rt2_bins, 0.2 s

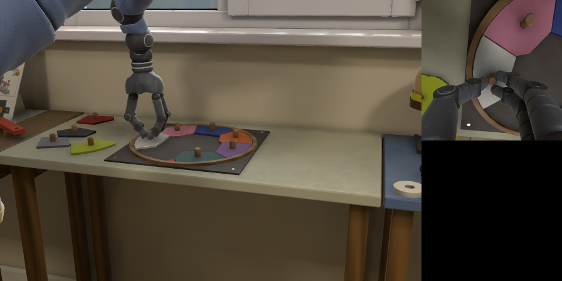R 707 24 36, 3 -3 -100, 48 -87 4, 7, tips 0 -17 176, 15 15 178, -15 9 177. Base. Camera -231 -1037 455, 72 63 -31, 65 -76 -2

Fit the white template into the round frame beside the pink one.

0 128 129 126 129 128 127 255 128 128 128 128 128 128 128 128 128 128 128 128
